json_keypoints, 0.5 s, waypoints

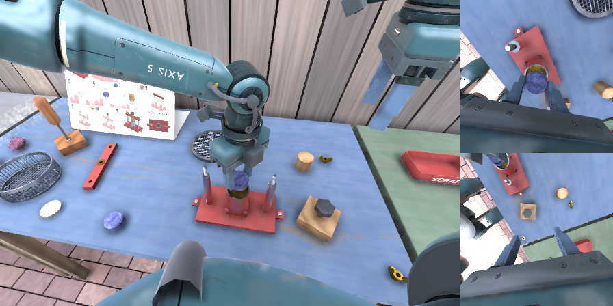R 336 -296 1156, 0 -1 -100, 87 -49 0, 68. L 369 -83 985, 0 0 -100, 50 -87 0, 44. Base. Camera 109 -15 1328, 70 -13 -71, -18 -98 0
{"right": {"points": [336.8, -295.3, 1275.6, 297.9, -274.2, 1155.6, 374.8, -317.8, 1155.5]}, "left": {"points": [369.4, -83.5, 1105.2, 385.2, -110.9, 985.1, 353.3, -55.8, 985.2]}, "base": [0.0, 0.0, 0.000]}

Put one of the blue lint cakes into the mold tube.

{"left": {"points": [369.7, -83.4, 1098.9, 384.8, -110.1, 978.8, 353.9, -56.7, 979.0]}, "base": [0.0, 0.1, 0.000]}
